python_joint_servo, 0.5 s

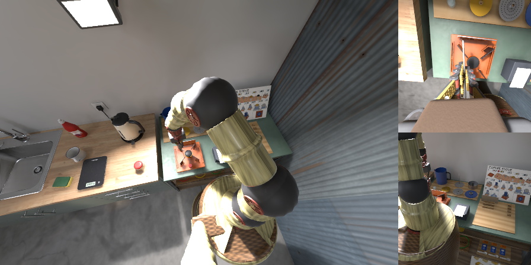R joints -35 10 40 100 -2 30 22, 428 270 1066, 0 -2 -100, 25 -97 2, 2. Torso joints 424. Base. Camera 43 188 1899, 50 -6 -87, -11 -99 0
arm.servo_j([-0.603, 0.180, 0.702, 1.747, -0.033, 0.518, 0.383])
arm.gripper.move(0.002)
torso.move(0.424)
base.move(0.000, 0.000, 0.000)

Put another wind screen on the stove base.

arm.servo_j([-0.695, 0.281, 0.731, 1.678, -0.004, 0.451, 0.591])
arm.gripper.move(0.000)
